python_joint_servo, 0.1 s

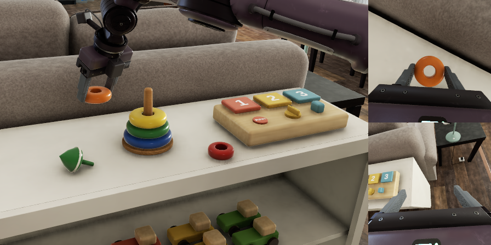R joints 62 109 -31 142 -64 7 -42, 422 -322 243, 67 10 -73, 2 -99 -13, 110. L joints 107 47 -120 51 -62 8 -60, 675 505 100, 37 16 -91, 38 -92 0, 66. Torso joints 523. Camera -239 738 462, 81 -41 -42, -43 -90 5
right.servo_j([1.074, 1.908, -0.549, 2.472, -1.124, 0.120, -0.728])
right.gripper.move(0.110)
left.servo_j([1.875, 0.821, -2.093, 0.899, -1.085, 0.146, -1.043])
left.gripper.move(0.066)
torso.move(0.523)

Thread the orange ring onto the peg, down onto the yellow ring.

right.servo_j([1.072, 1.906, -0.549, 2.471, -1.125, 0.118, -0.729])
left.servo_j([2.003, 0.923, -2.078, 1.121, -1.182, 0.086, -1.005])
left.gripper.move(0.056)
